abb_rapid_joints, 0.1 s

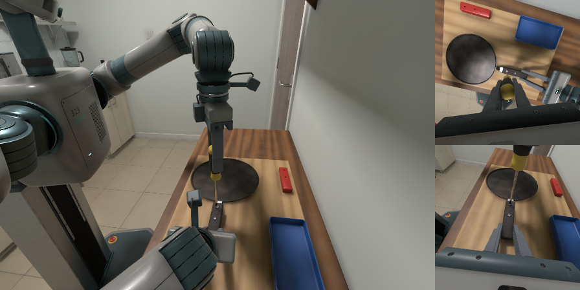R joints 73 82 -86 125 -69 44 -46, 473 -277 50, 19 68 -71, 96 -26 0, 29. L joints 116 -9 -98 82 118 -83 94, 495 -198 214, 0 0 -100, 12 -99 0, 29. Torso joints 605. Base. Camera 455 -623 505, 9 87 -49, 99 -12 -2
T_ROB_R: MoveAbsJ [72.8,81.6,-86.1,125.1,-69.0,44.2,-45.8], vmax, fine, tool0;
T_ROB_R: g_MoveTo 29.5;
T_ROB_L: MoveAbsJ [116.4,-9.2,-97.8,81.7,117.6,-82.6,94.4], vmax, fine, tool0;
T_ROB_L: g_MoveTo 28.8;
Set_torso [605.2];
Set_base [0.0,0.0,0.0];

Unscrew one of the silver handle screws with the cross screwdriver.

T_ROB_R: MoveAbsJ [72.8,81.5,-86.1,125.1,-68.9,44.1,-45.9], vmax, fine, tool0;
T_ROB_R: g_MoveTo 0.4;
T_ROB_L: MoveAbsJ [112.9,-8.8,-93.6,81.7,113.4,-86.5,62.7], vmax, fine, tool0;
T_ROB_L: g_MoveTo 0.1;
Set_base [-0.1,-0.1,0.0];
